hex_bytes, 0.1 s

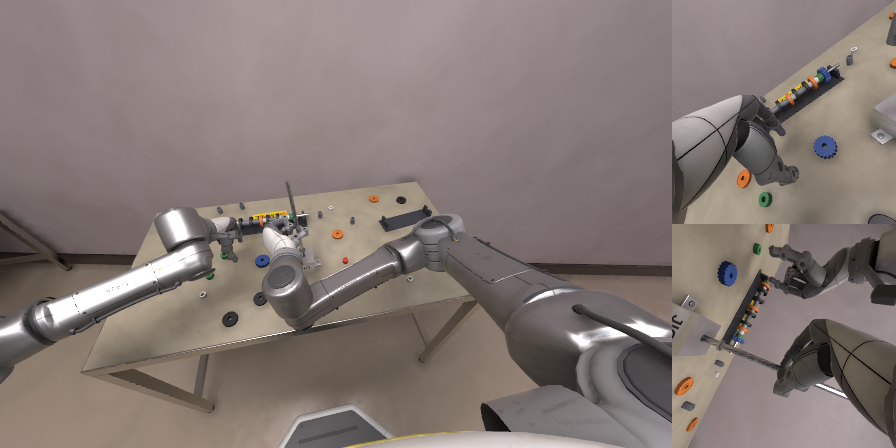R -101 456 436, 42 26 87, -90 -2 43, 0, tips 18 43 122, 19 61 123, 7 49 68, -11 46 60. L -289 553 437, 8 100 1, 12 0 -99, 36, tips 13 -15 134, 16 -87 136, 7 -47 81, -11 -44 71. Base. Camera 1403, 0 72 70, 100 0 0

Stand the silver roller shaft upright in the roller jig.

8527FC81B800800800FFF800800800800800800800800800800800800800800800800800800A72800800800800800800800800800800800800800800800
